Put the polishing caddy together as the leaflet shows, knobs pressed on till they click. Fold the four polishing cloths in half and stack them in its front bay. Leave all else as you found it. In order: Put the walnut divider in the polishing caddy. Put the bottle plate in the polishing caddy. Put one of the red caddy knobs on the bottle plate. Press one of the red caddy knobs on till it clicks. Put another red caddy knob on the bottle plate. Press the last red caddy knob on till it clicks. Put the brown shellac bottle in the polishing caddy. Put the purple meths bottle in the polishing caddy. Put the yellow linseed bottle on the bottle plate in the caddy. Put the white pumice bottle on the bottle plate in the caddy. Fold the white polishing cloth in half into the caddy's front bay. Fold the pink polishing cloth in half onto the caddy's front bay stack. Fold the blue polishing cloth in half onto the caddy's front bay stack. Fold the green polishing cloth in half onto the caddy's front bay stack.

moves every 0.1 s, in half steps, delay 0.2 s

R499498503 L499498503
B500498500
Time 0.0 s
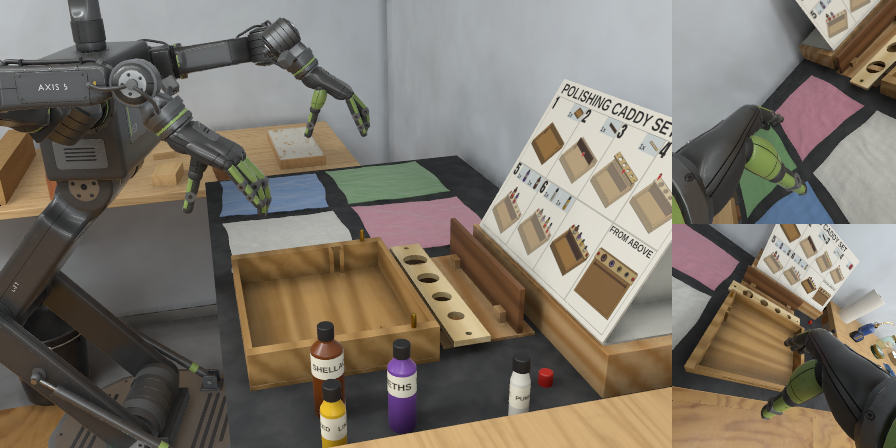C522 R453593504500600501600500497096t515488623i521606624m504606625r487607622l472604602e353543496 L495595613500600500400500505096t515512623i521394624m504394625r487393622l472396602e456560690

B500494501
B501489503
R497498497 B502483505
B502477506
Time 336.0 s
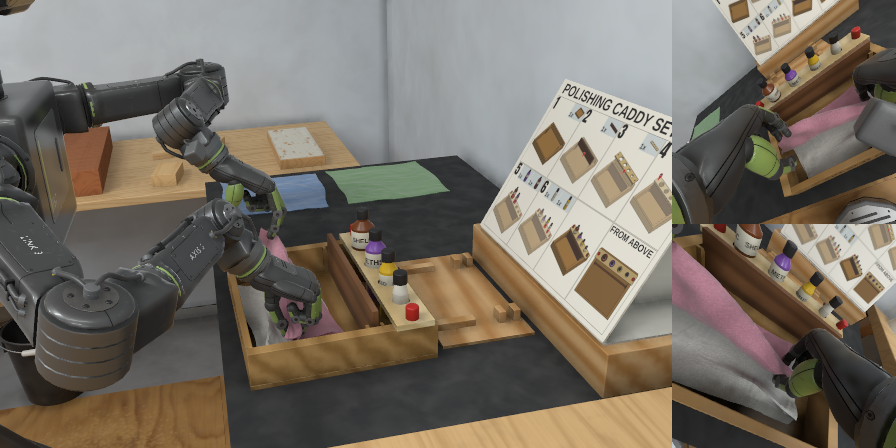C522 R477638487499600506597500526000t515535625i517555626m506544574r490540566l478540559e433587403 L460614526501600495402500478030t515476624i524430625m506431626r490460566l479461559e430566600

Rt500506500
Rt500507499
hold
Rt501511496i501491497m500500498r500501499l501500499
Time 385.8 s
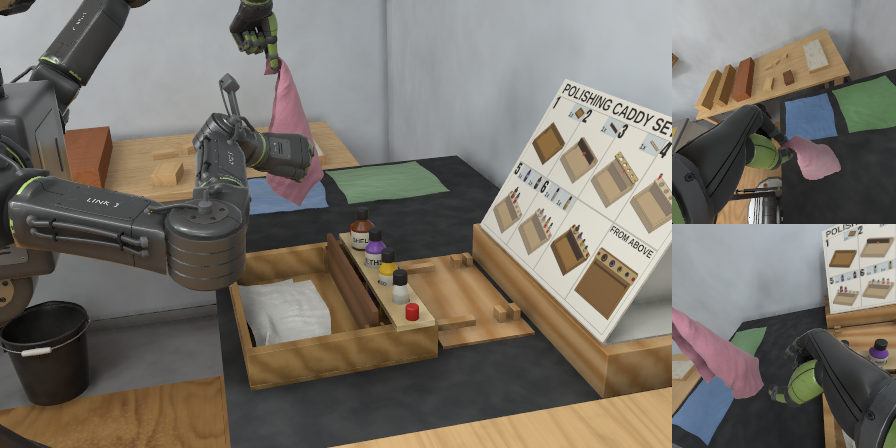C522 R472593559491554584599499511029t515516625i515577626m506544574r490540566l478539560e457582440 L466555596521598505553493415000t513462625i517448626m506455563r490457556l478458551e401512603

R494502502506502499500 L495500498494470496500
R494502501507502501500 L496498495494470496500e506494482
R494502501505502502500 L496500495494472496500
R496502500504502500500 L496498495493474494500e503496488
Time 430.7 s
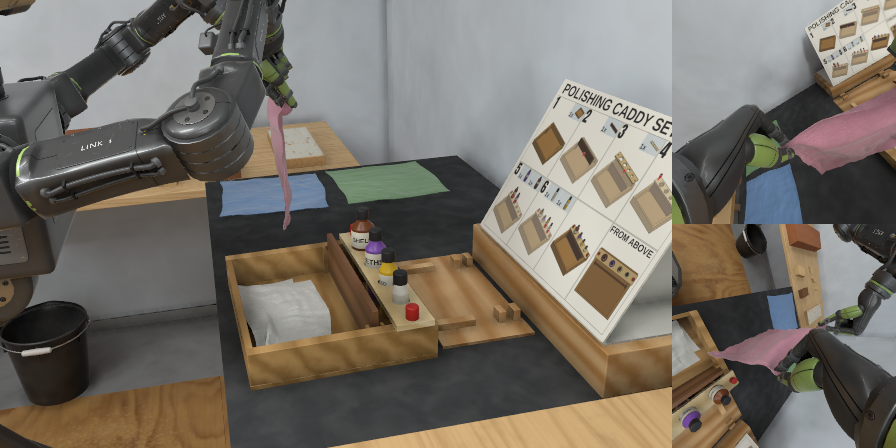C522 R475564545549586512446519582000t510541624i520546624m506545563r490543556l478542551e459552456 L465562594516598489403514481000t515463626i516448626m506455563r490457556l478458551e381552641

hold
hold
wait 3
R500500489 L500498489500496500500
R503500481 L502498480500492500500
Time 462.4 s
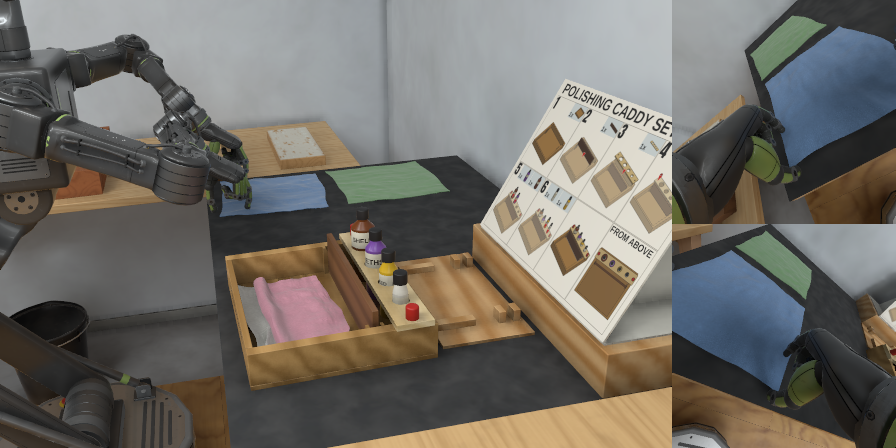C522 R432640628500600506599499516040t515509625i515585625m506543574r490540566l479539559e426595546 L425640681501600494401500485040t515491624i515416625m506457574r490460566l479461559e355569739

L497506499
hold
R499498498
hold
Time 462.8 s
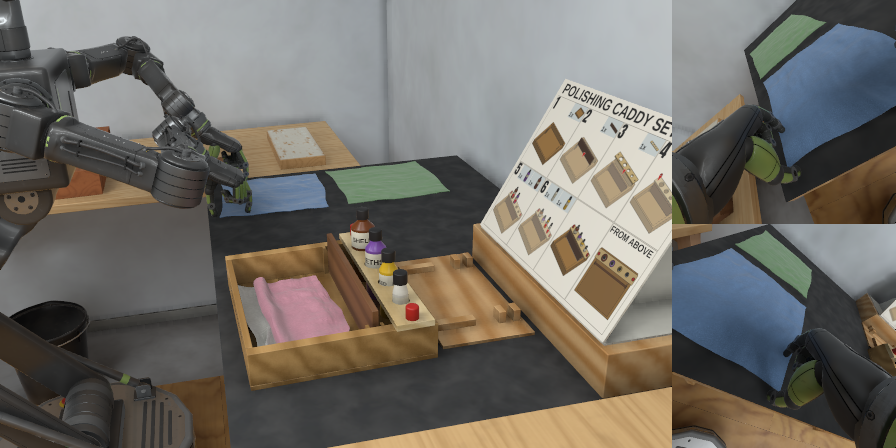C522 R432642628501600506599498516040t515509625i515585625m506543574r490540566l479539559e426596546 L425641681502600494401501485040t515491624i515416625m506457574r490460566l479461559e356570739

hold
R499500498 L499498498
R499502498 L499500498
R499504498 L498504496
L498504496
L499504498
hold
Ri500501500 Lt501500500
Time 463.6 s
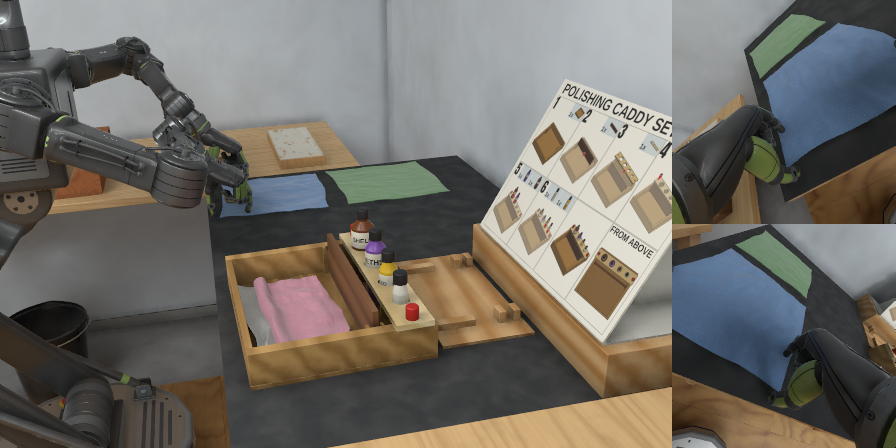C522 R432642628501600506599498516040t515508624i515584625m506543574r490540566l479539559e426596546 L425642681502600494401501485040t514492624i515416625m506457574r490460566l479461559e356570739

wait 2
Rt501501500 Li499499500
hold
R499504498500500500500 Lt502499500
R499504498499500503500
L499504498501500502500i500498500
hold
Ri501502501
hold
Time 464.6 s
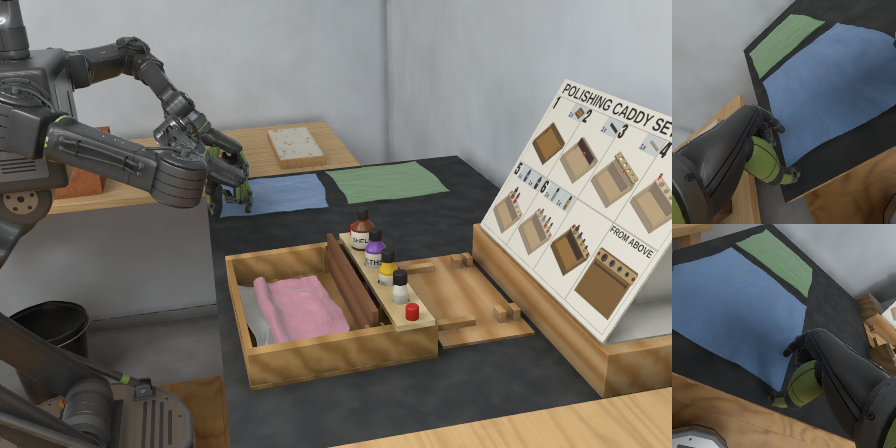C522 R432642628500600506599499516040t515509624i515584625m506543574r490540566l479539559e426596546 L425642681502600495401501485040t515492624i515416625m506457574r490460566l479461559e356570739

hold
R499506498t499504500i500497500 Lt500494500i500505500
Lt500495500
Rt500504500
Rt500504500i500496500 Lt500495500i501505500
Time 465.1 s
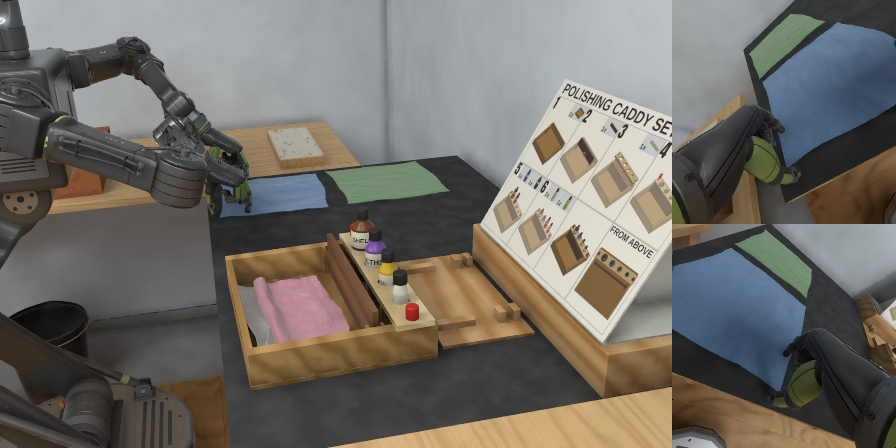C522 R432642628500600506599499515038t515511624i515584626m506543574r490540566l479539559e426596546 L425642681502600495401501485039t515491624i514416625m506457574r490460566l479461559e356570739

R497504497i500496500 L497502499499498503500i501505500
Rt500504500 Lt500500501i501501500
Rt500504500 Lt500497500i500506500
R497504497500500504500t500504500i500495500 Lt501493500i501510500m500500497r500500497l500500498
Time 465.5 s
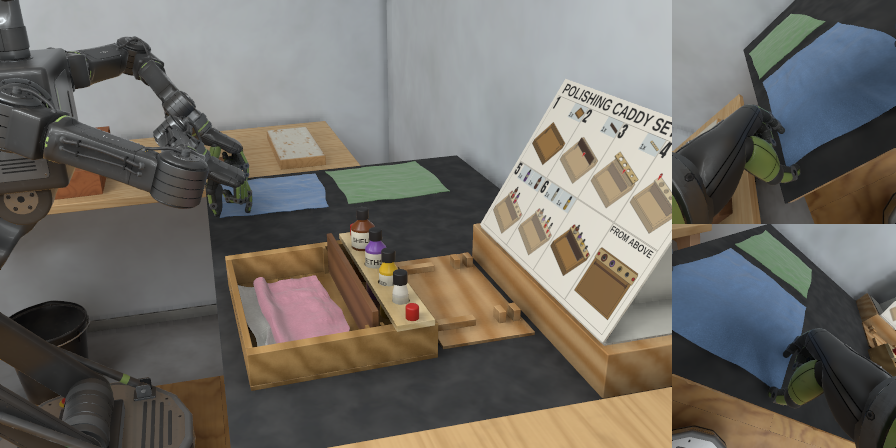C522 R432642628500600506599499515034t515514624i515583626m506543574r490540566l479539559e426596546 L425642681501600494401501484035t515487624i515417625m506457574r490460566l479461559e357570739

Lt501490499i501513499
Rt500504500i501500500 Lt500491499i501513499m500500497r500500497l501500497
L495504498t500492499i501513499m500500497r500500497
R494506496t500504500 Lt500493499i501511499m500500497l501499498
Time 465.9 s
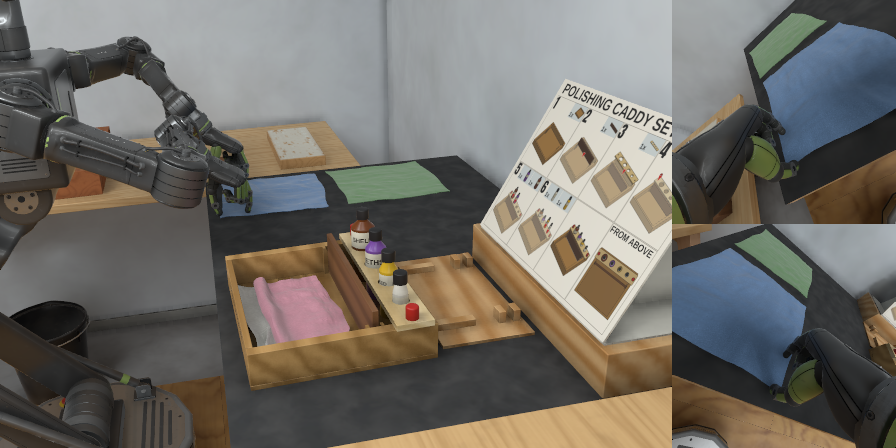C522 R433642628499600506599500515029t515518624i515582626m506543574r490540566l479539559e426596545 L425642681502600494401501484024t516479624i515424625m506457571r490460563l479461558e357570739

R497506497t500504500 Lt500494499i501511499m500500497r500500497l500500498
Rt500504500 Lt500494499i501510498m500500497l500500498
Rt500504500 Lt500495499i501509498m500500497r500499497l500500498
Rt500504500 Lt500495499i500508498m500500497l500499498
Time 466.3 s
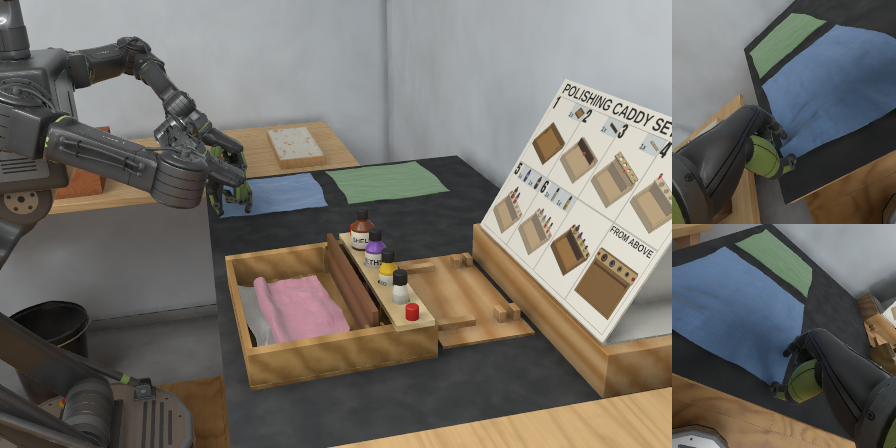C522 R432642628499600506599500515026t515522625i515584625m506543574r490540566l479539559e426596545 L425642681502600494401501484012t516471623i516432625m507457568r490460560l479460555e357570739

Rt500504500 Li500506499m500500497r500499498l500499498
Rt500505500 Lt500497500i500505499m500499498r500499498
L497502499t500497500i501505499l500499499
Rt500506499i500499500 L497504499i501505499m500498499r499499499l500499499
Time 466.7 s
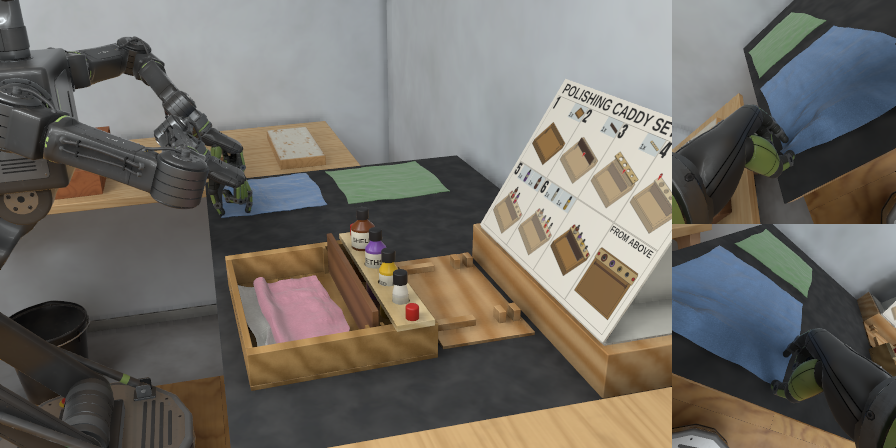C522 R432642628499600506599500515024t515524625i515584625m506543574r490540566l479539559e426596545 L425642681501600494401500484004t516466622i516438623m507457564r490459557l479459552e357570739

Rt500507499i500499500 Lt500497500i501505500r499499499
R497504499 Li500506499r499498499
R497504497 L495504498t500497499
Rt500502500 Lt500496499i501507498
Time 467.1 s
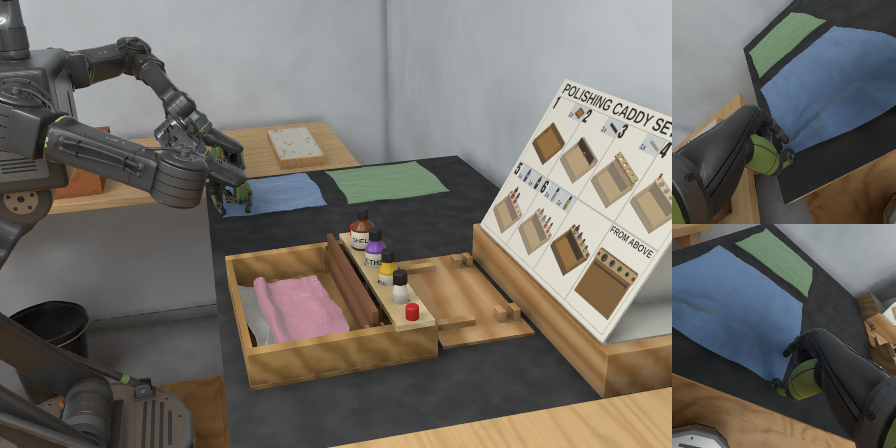C522 R432642628499600506599500515019t515530624i515583625m506543574r490540566l479539559e426596545 L425642681502600494401501484001t516464622i516440624m507455562r490458556l478458551e357570739

Rt500502500
Rt500500499i500497500
R497504497499500503500t500504499i500492500m500500499r500500498l500501499 Li501506499
R497506497t501508497i501487499m500500497r500500497l501500497 L496504500500500504500
Rr500500497l501501497 Li501507498
Rm500500497r500500497 Lt500497499
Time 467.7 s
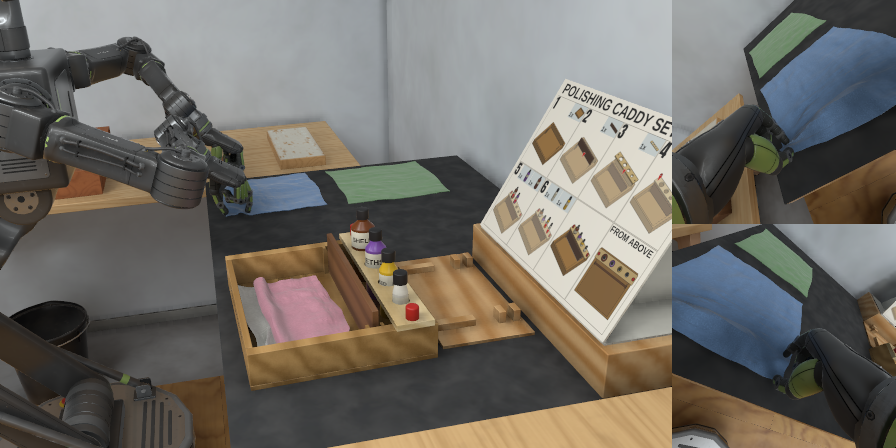C522 R433642628499600506599500515014t515534624i515582625m506543573r490540565l478539559e426596545 L425642681501600494401500484000t516462622i516441624m507455562r489457556l478458551e357570739

Rt500503499i501490499m500500497r500500497l501500498
Rm500500497r500500497l500500498
Rm500500497r500500497l500500498
R495504498t500502500i501492499m500500497r500500497l500500498 L495504498
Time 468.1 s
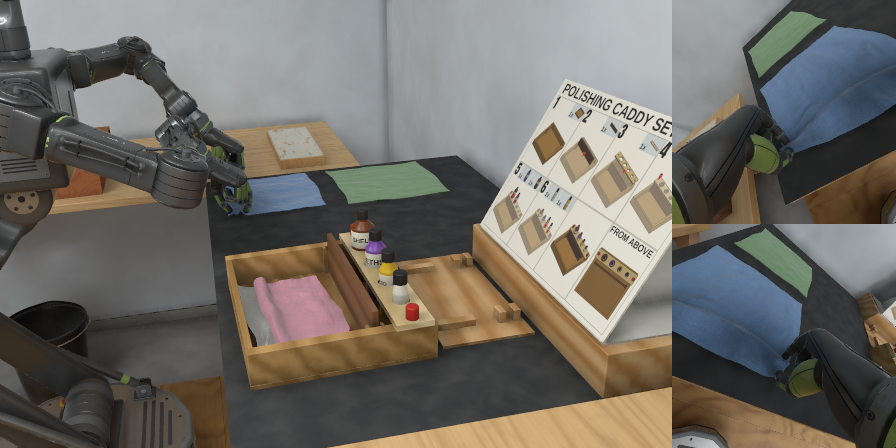C522 R433642628499600506599500515005t516540621i515576625m507543569r490540561l479540555e426596545 L425642681500600494401499484000t516462622i516442624m507455562r489457556l478458551e357570739

Rm500500497l500501498
Rt500502500m500500497r500501498l500501498
Rt500502500i501494500
Ri500494500m500501498l500501499
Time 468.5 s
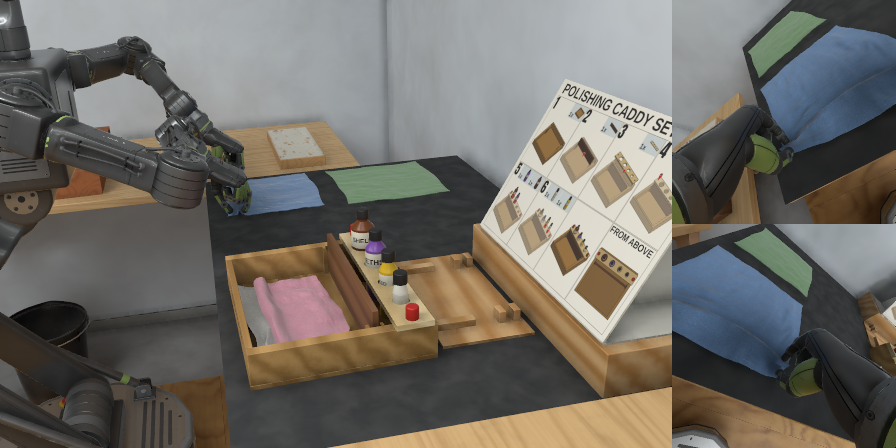C522 R433642628499600506599500515001t516542621i516572624m507543565r490540558l479540553e426596545 L425642681500600494401499484000t516462622i516442624m507455562r489457556l478458551e357570739

Rt499503500r499501499l500501499
Rt500503500i501493499m500501499 L495502498
Rt500503500i501493499r499501499
Rt500503500i501493499r500502499
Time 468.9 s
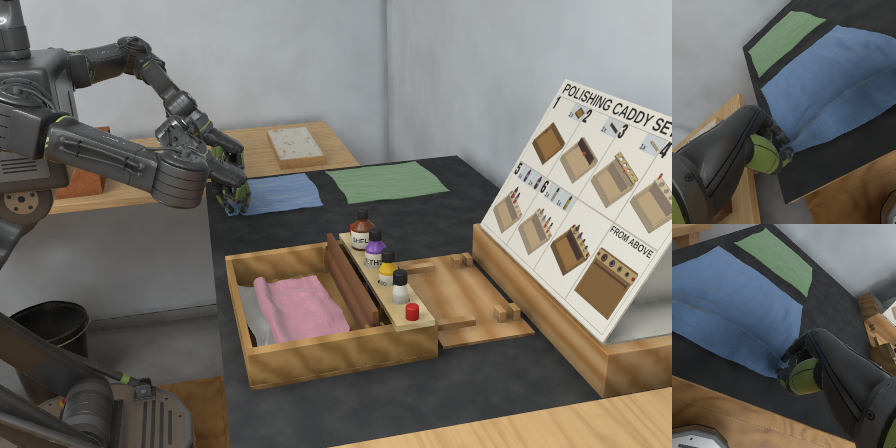C522 R433642628499600506599500515000t516545621i516571625m507544563r490541557l478542551e426596545 L425642681500600494401499484000t516462622i516442624m507455562r489457556l478458551e357570739

R495502498t500503499i500494499
Ri500494499
Rt500502499i500494499
R495504498t500502500
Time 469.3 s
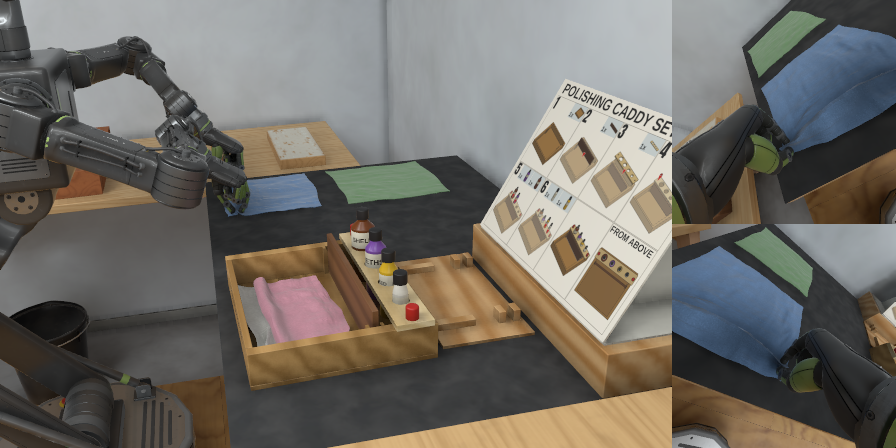C522 R433642628499600506599500515000t516548621i516566624m507545563r490543556l478542551e426596545 L425642681500600494401499484000t516461622i516443624m507455562r489457556l478458551e357569739

hold
Ri501495499
R495502498t500502500
Ri501494499
Rt500503499
hold
Rt500503499i501493499
Rt500504498i501492498 Lt500496499i501507498
Rt501510496i502486496 Lt501490497i502513496
Rt501512495i502484495 L496502500500500500500t501489496i503514495
Rt501512495 Lt501489496i503514495
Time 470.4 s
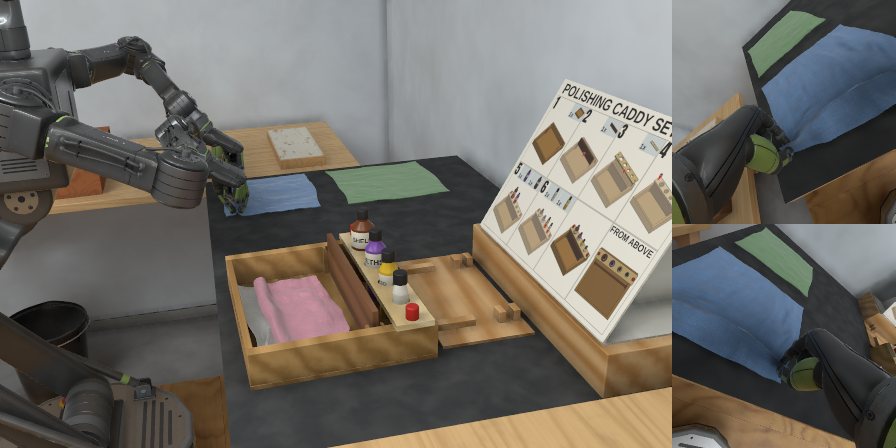C522 R432642628499600506599500515000t516549621i516565624m507545563r490543556l478542551e426596546 L425642681500600494401499484000t516460622i516444624m507455562r489457556l478458551e357569739

R495502498500498500500 L495502498502500499500t500488496i502514494
L497500497
R497502497499500498500 L497500497500500500500i502515494
L497502499
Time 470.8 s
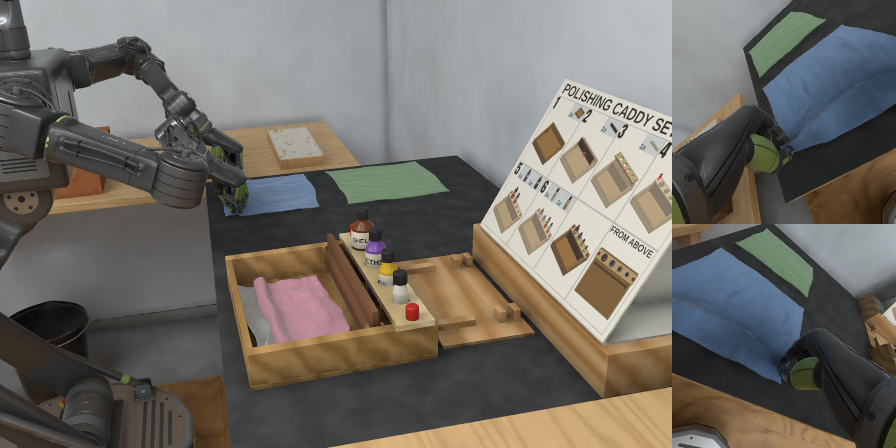C522 R432642628499600506599500516000t516551621i515565624m507545563r490543556l478542551e426596545 L425642681501600495401500484000t516459622i516445624m507455562r489457556l478458551e357570739

Lt501488495
R497500497500500500500 L497500499499500498500
Rt501511495 Lt500487495
R497502497501500497500
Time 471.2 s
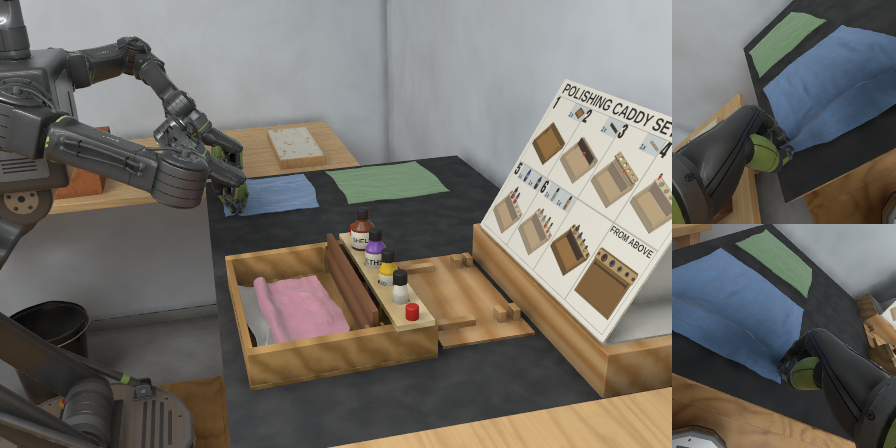C522 R432642628500600506599499516000t516551621i515565624m507545563r490543556l478542551e426596546 L425642681502600494401501484000t517460622i518445624m507455563r489457556l478458551e356570739

L497500497502502499500
Li501516493
hold
hold
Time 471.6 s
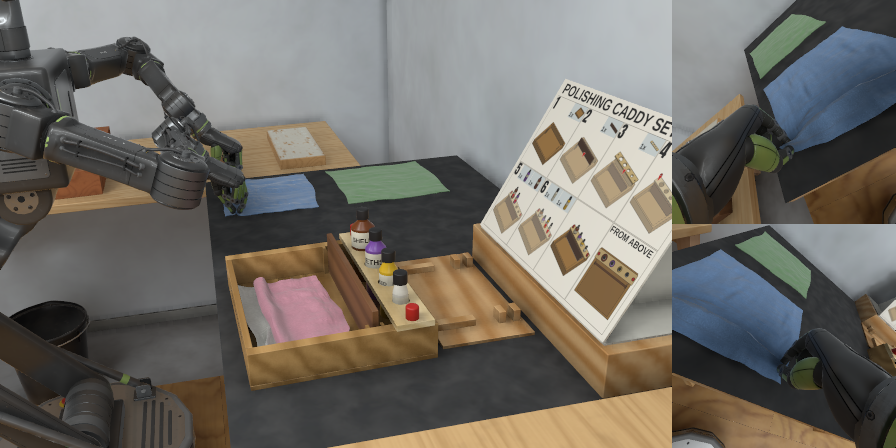C522 R432642628502600506599497516000t516551621i515565624m507545563r490543556l478542551e426596546 L425642681502600495401502485000t517459622i517445624m507455563r489457556l478458551e356570739

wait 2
R497498499 L497500499
L497498499
R499496498 L498496501
R499492498 L498492501i503516494
R499488498 L499490498
R499486498 L501486497
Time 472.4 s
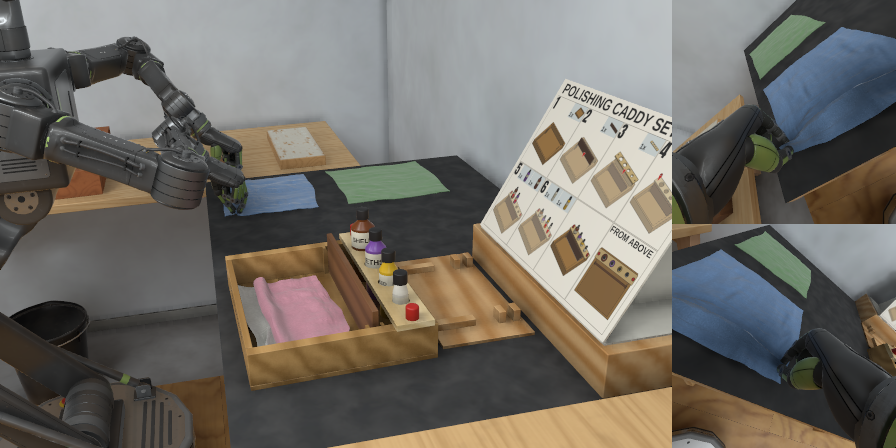C522 R432642628501600506599498516000t516551621i515565624m507545563r490543556l478542551e426596546 L425641681502600495401501485000t516459622i516445624m507455563r489457556l478458551e356570739

R499484498 L501484497t501486495i503516493
R501482497 L499482498
R502480499 L499480498
R502478499 L502478499t499485494
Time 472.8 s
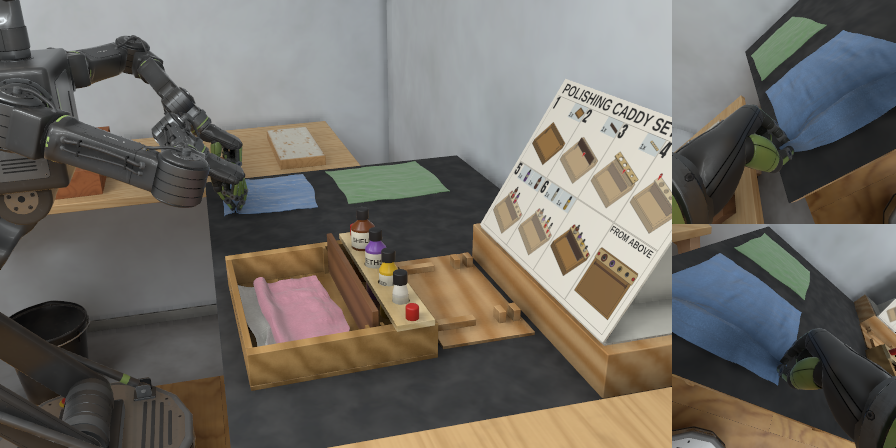C522 R432639628501600506599498515000t516551621i515565624m507545563r490543556l478542551e426595546 L425639681502600495401501485000t518460623i519446625m507455563r489457556l478458551e355568739

R500478500 L501478497
R499486498 L501484497
hold
hold
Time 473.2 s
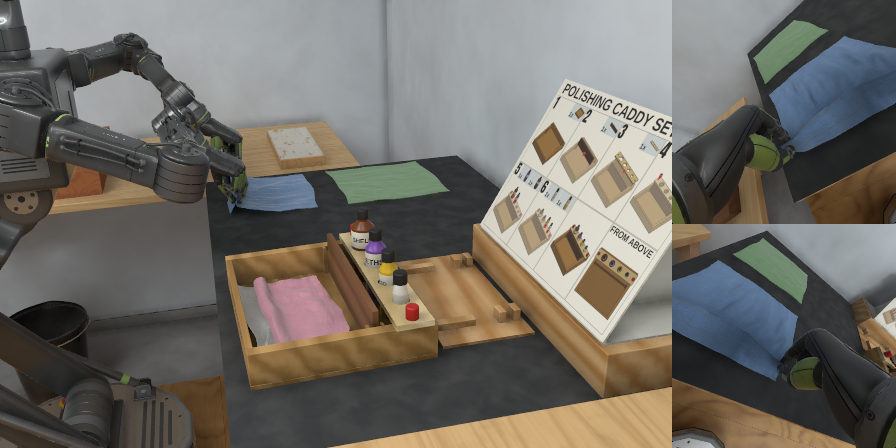C522 R433635628501600506599498516000t516551621i515565624m507545563r490543556l478542551e427593546 L425635681502600495401501485000t519460623i520446625m507455563r489457556l478458551e355567739

hold
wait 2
R502492499 L501492497
R504486500499500503500 L504486498
R506482499 L506482499
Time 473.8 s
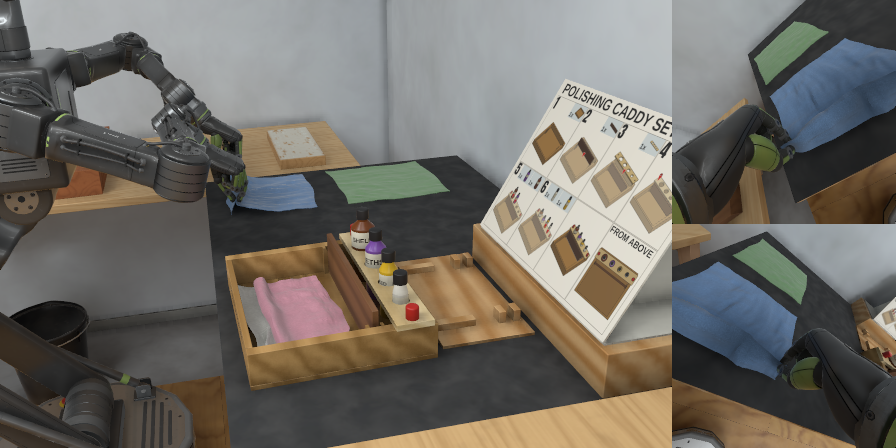C522 R433635628501600506599498516000t516551621i515565624m507545563r490543556l478542551e427593546 L426634681502600495401501485000t519460623i520446625m507455563r489457556l478458551e355567739

R509482501 L506482499500498500500
R509480501 L508480499
R509478501 L510476498
R511476500 L512474497
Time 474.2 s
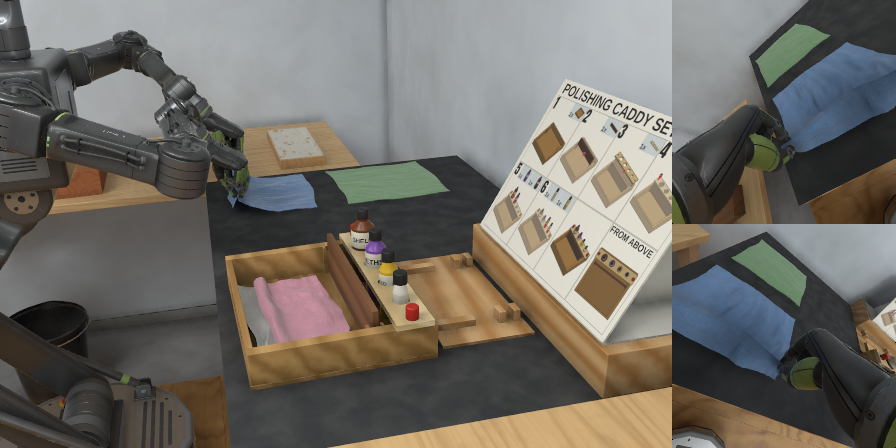C522 R435632628500600505599499515000t516551621i515565624m507545563r490543556l478542551e428591547 L427631681502600495401501484000t519460623i520446625m507455563r489457556l478458551e355565739

R512474502 L510474498
R513470501e506478499 L512472497
R513470501 L514468498
R515468500500498500500 L514466498500498500500
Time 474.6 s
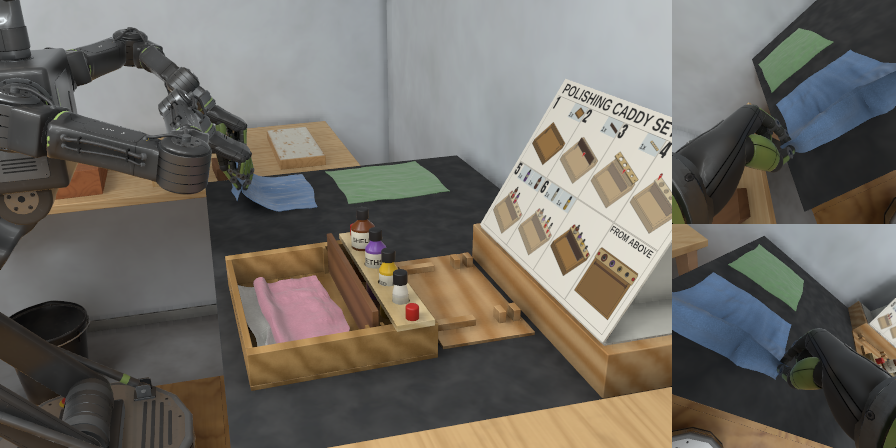C522 R437627629500600505599499516000t516551621i515565624m507545563r490543556l478542551e428587547 L430626681502600495401501484000t519460623i520446625m507455563r489457556l478458551e356563739

R515468500 L514466496
R519464498 L515464496
R519462498 L518462497
R521460498502498499500 L520460496500498500500e512478493
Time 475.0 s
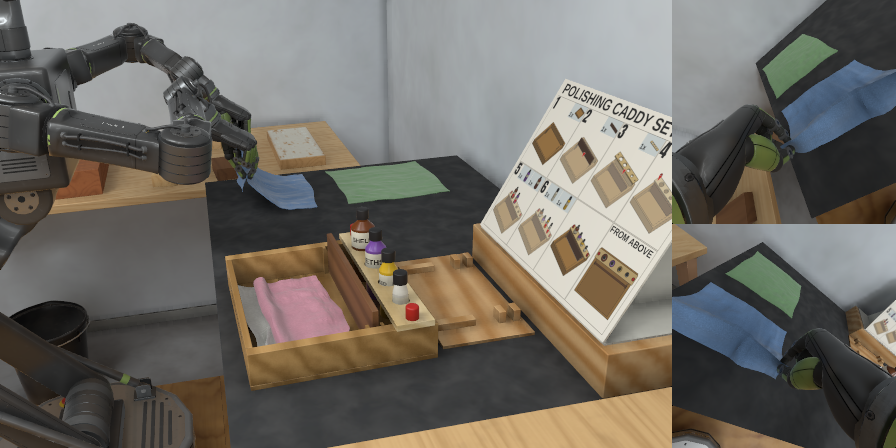C522 R441620629500600505599499516000t516551621i515565624m507545563r490543556l478542551e429583547 L433620681502600495401501483000t519460623i520446625m507455563r489457556l478458551e358560738

R521458498 L519458494e515476489
R524458494 L521456493e515478489
R523456492 L521456493499498498500e513480490
R523454492500498500500 L520454491
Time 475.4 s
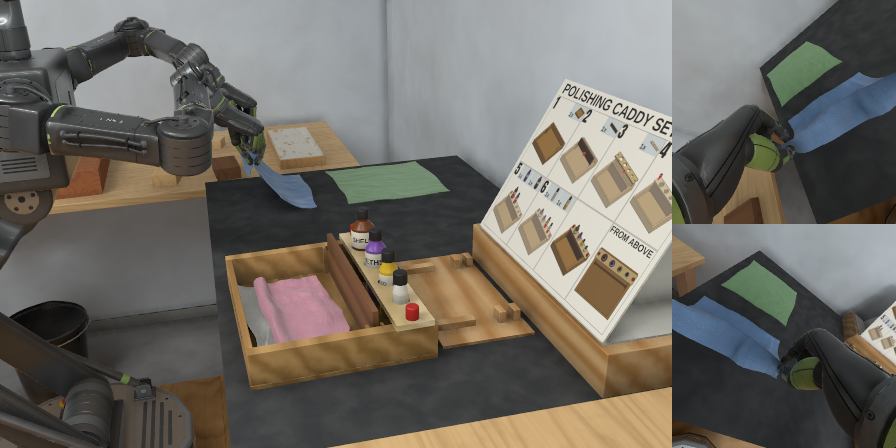C522 R446612629500600506598499517000t516551621i515565624m507545563r490543556l478542551e430579547 L438611680502600495402501482000t519460623i520446625m507455563r489457556l478458551e361556736

R525454492 L519454490500498500500
R523454488500498500500 L520454487
R522454486 L520454487502498499500
R522454484500498500500e500472489 L518454486
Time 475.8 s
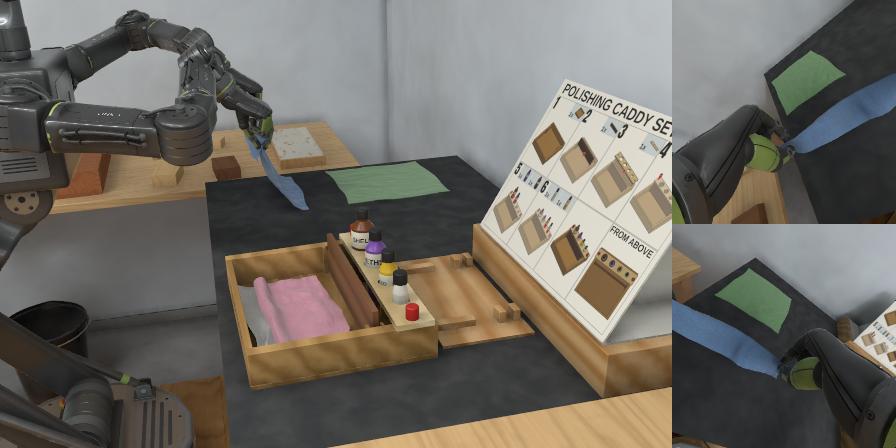C522 R452603628500600506598499518000t516551621i515565624m507545563r490543556l478542551e430574546 L442602679502600494402501481000t519460623i520446625m507455563r489457556l478458551e364551733

R519454483e500470489 L516454482500498500500
R518456481502498499500 L514456481500498500500
R517458480502496499500 L514456477500498500500
R518460475 L513460475500496500500
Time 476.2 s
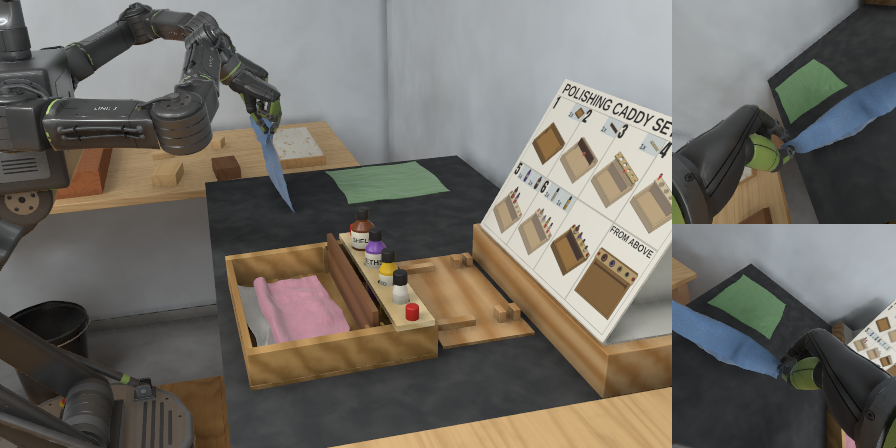C522 R456593625500600505598499520000t516551621i515565624m507545563r490543556l478542551e430568543 L447593676502600495402501480000t519460623i520446625m507455563r489457556l478458551e368546729

R516460471500498500500 L513460470
R514464468500498500500 L512462467
R513466464500498500500 L510466463500498500500
R511470460500498500500 L509468459
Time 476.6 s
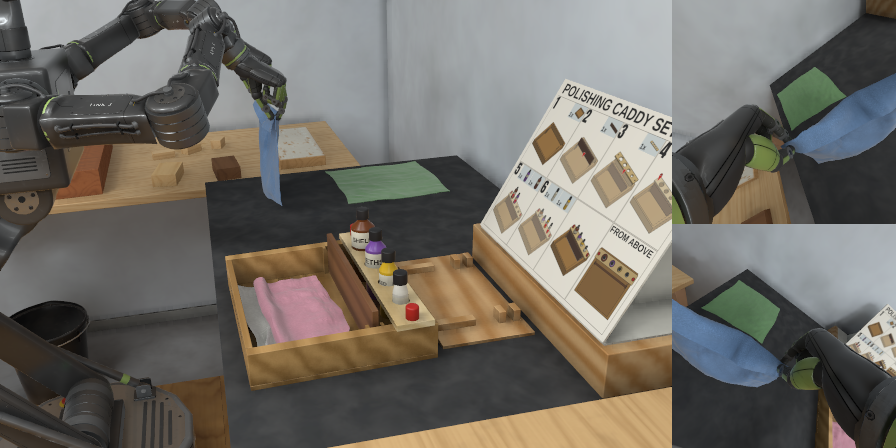C522 R461585620500600506598499522000t516551621i515565624m507545563r490543556l478542551e429565539 L450584671502600495402501478000t519460623i520446625m507455563r489457556l478458551e373542724

R512472458 L510470457499498498500
R511474454500498500500 L509474455
R510476452 L508478453
R510478452 L510478452
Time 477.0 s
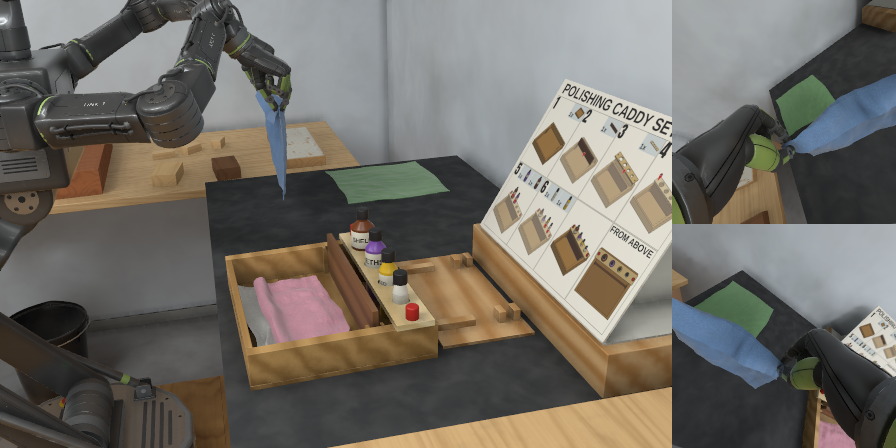C522 R464579612500600506597499523000t516551621i515565624m507545563r490543556l478542551e427563533 L452578662503600495403502477000t519460623i520446625m507455563r489457556l478458551e379538718

R508480453 L507480451500498500500e523476457
R508482453 L507482451e521478458
R506484454500498500500 L506484454
R507486456 L505486456
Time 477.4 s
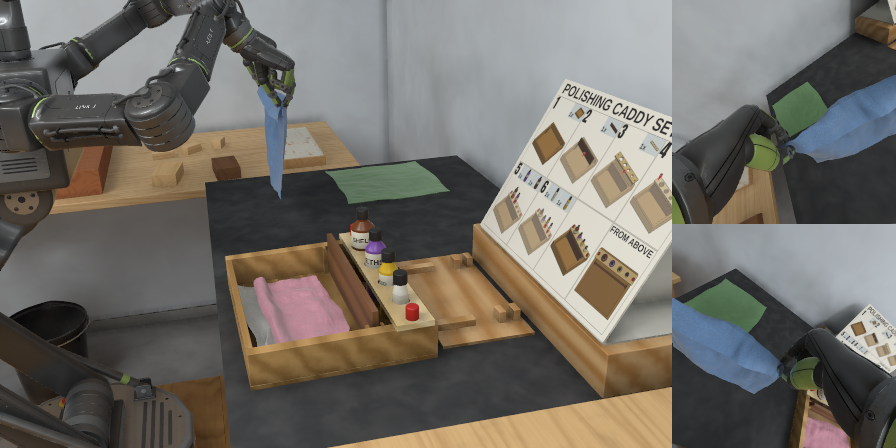C522 R466575601500600506597499523000t516551621i515565624m507545563r490543556l478542551e425563526 L455574651503600495403501476000t519460623i520446625m507455563r489457556l478458551e384533709

R506486458e486496471 L505486461
R504488463e484492472 L506488463
R503488466e485494476 L505488465
R502490469e490504482 L503492471
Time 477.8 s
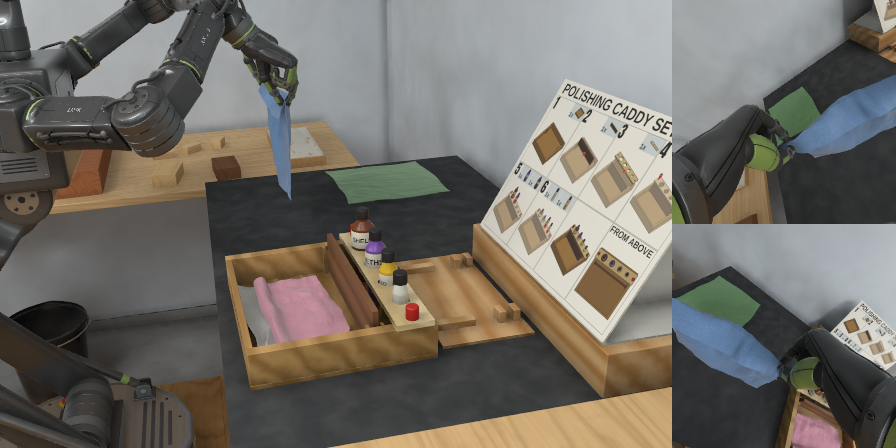C522 R468572592500600506597499524000t516551621i515565624m507545563r490543556l478542551e421562519 L456571642503600495403501476000t519460623i521446625m507455563r489457556l478458551e388531702

R502488475 L502488475
R501496487 L499496487
L497498497
hold
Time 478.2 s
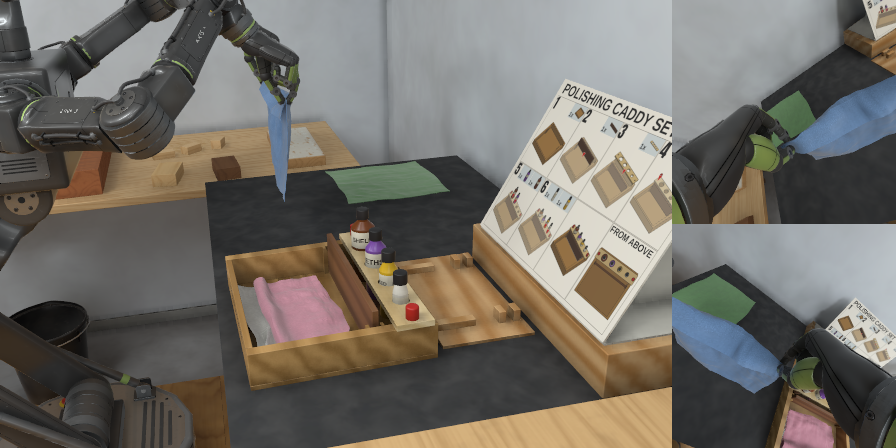C522 R470571585500600506597499524000t516551621i515565624m507545563r490543556l478542551e419562516 L458570635503600495403501476000t519460623i521446625m507455563r489457556l478458551e390530697

hold
hold
L498498501
L499498503
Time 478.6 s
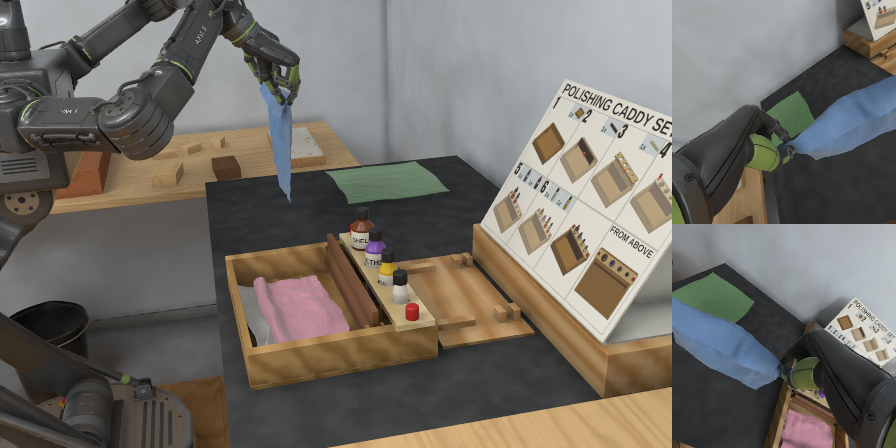C522 R470571585500600506597499524000t516551621i515565624m507545563r490543556l478542551e419562516 L457570635503600495403501476000t519460623i521446625m507455563r489457556l478458551e390530697

R497498503
hold
L497498503
hold
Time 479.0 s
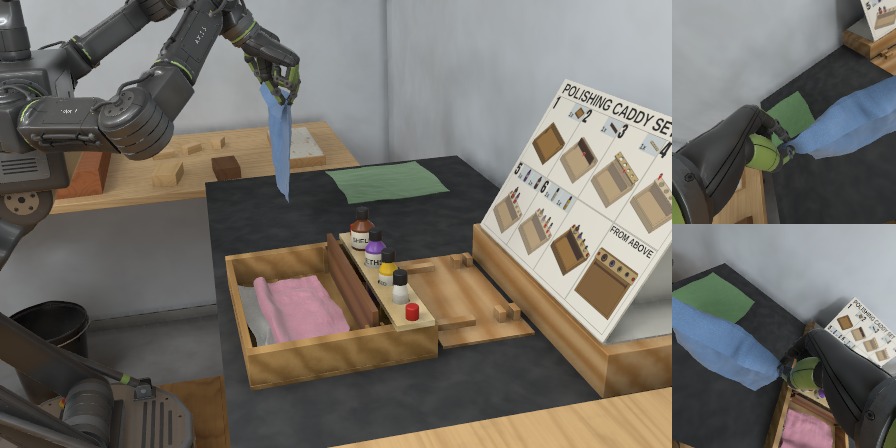C522 R470571585500600506597499524000t516551621i515565624m507545563r490543556l478542551e420562516 L458570636503600495403501476000t519460623i521446625m507455563r489457556l478458551e390530697

hold
hold
hold
hold
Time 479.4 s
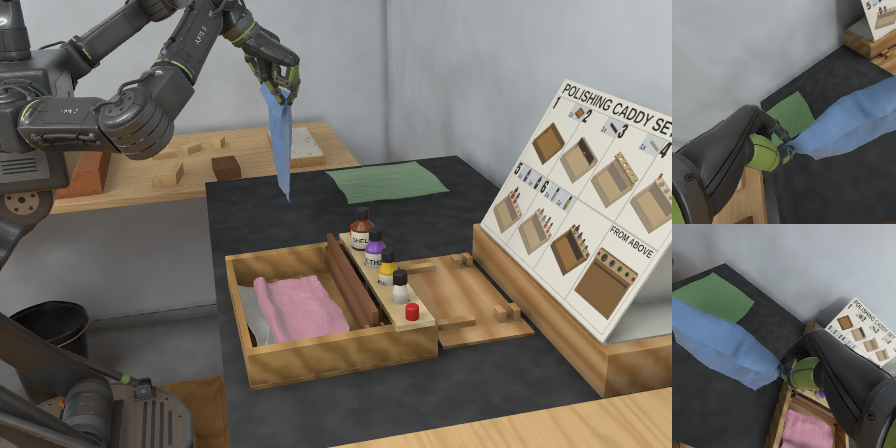C522 R470571585500600506597499524000t516551621i515565624m507545563r490543556l478542551e420562516 L458570636503600495403501476000t519460623i521446625m507455563r489457556l478458551e390530697

hold
hold
hold
hold
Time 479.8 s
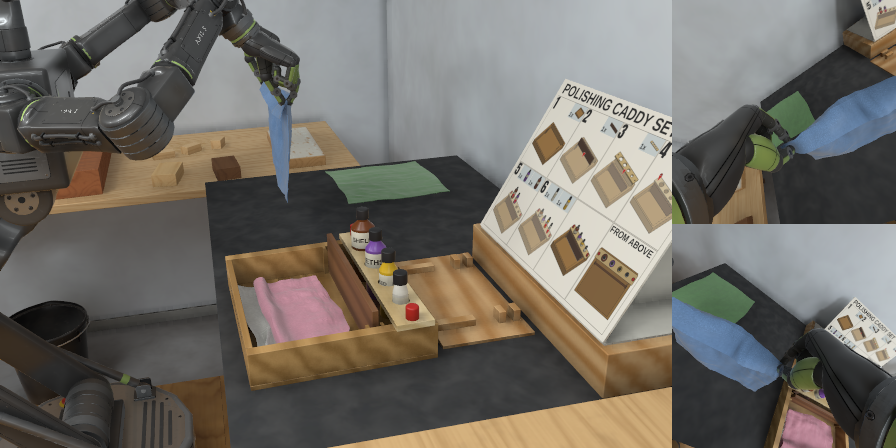C522 R470571585500600506597499524000t516551621i515565624m507545563r490543556l478542551e420562516 L458570636503600495403501476000t519460623i521446625m507455563r489457556l478458551e390530697

B500498500
B500493500
B499485500
R498498496 B499476500
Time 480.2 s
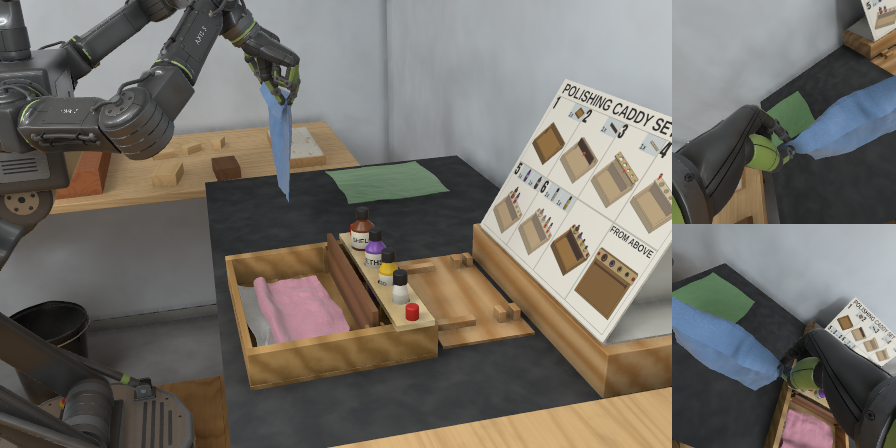C522 R470571585500600506597499524000t516551621i515565624m507545563r490543556l478542551e420562515 L458570636503600494403501476000t519460623i521446625m507455563r489457556l478458551e390530696

B499468499
R499498492 B499461499
L499498494502498499500 B498456499
B498451499
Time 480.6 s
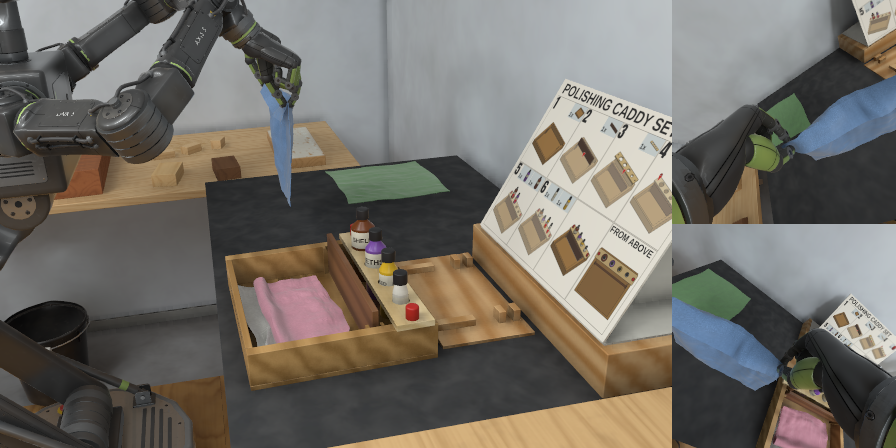C522 R471571575500600505597499524000t516551621i515565624m507545563r490543556l478542551e422562502 L460570625503600494403501476000t519460623i521446625m507455563r489457556l478458551e392530683

B498446499
B498442499
B498439499
B498438499
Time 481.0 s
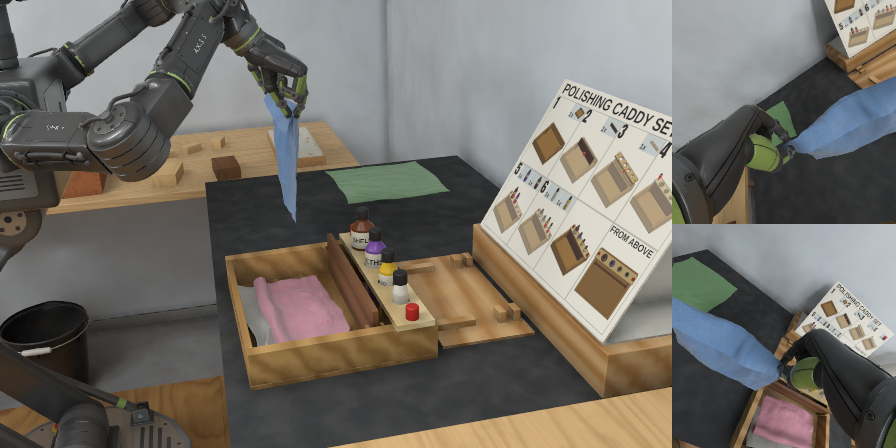C522 R475571552500600505597499524000t516551621i515565624m507545563r490543556l478542551e426562480 L464570603503600495403502475000t519460623i521446625m507455563r489457556l478458551e397530660

B498438499
B498439499
B498440499
B498442499
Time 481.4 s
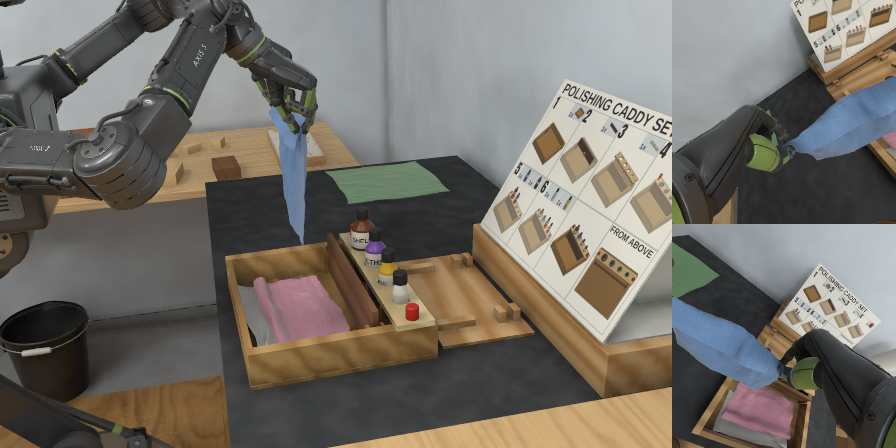C522 R480571525500600506597499523000t516551621i515565624m507545563r490543556l478542551e430562453 L469570575503600495403502476000t519460623i521446625m507455563r489457556l478458551e402530634

L497498503 B498446499
B498452499
B498457499
B499463500
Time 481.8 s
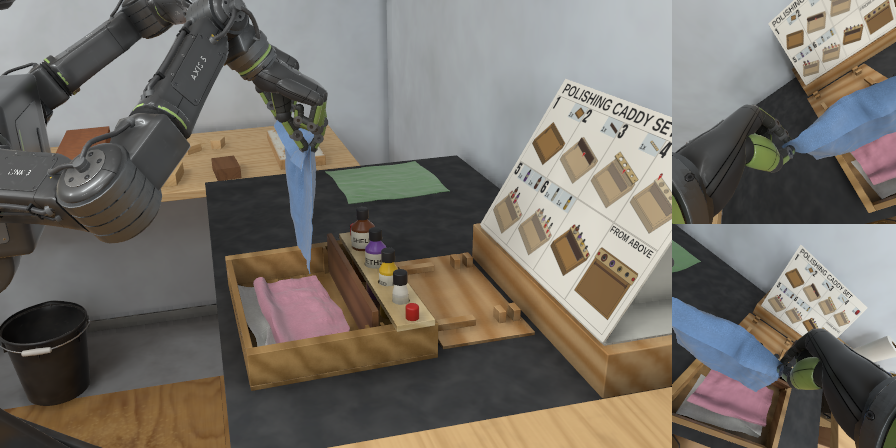C522 R484571500500600506597499523000t516551621i515565624m507545563r490543556l478542551e434562430 L473570551503600495403502476000t519460623i521446625m507455563r489457556l478458551e406530611

B499470500
B499478500
B500486499
hold
